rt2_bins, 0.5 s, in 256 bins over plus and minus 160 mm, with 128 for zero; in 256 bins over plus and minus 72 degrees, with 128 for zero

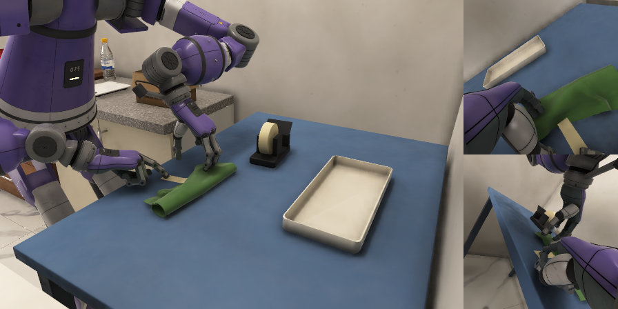R 293 -49 -13, 22 28 -93, 59 72 36, 0, tips 33 78 94, 29 110 121, 5 40 64, -10 38 59. L 366 52 42, -13 -2 -99, -98 -14 13, 62, tips 15 -8 124, 24 -85 125, 6 -85 125, -10 -40 66. Base. Camera 848 -525 396, -49 76 -42, 84 54 0

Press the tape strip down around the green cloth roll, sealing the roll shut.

0 128 128 128 128 128 128 255 128 128 128 128 128 128 128 128 128 128 128 128 124 125 128 128 129 135 90 128 128 128 128 128 128 128 128 128 128 128 128 128 128 128
